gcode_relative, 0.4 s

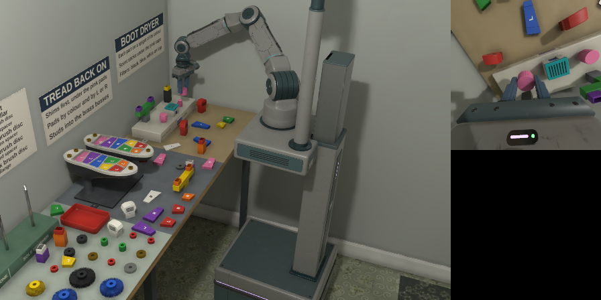R 614 -177 148, 0 1 -100, 20 98 1, 35. Base. Camera -484 1774 1174, 35 -78 -52, -91 -42 3

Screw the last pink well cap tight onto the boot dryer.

G91 G1 X18.0 Y-5.8 Z-16.4 A0.2 B-0.1 C8.3 S29.7
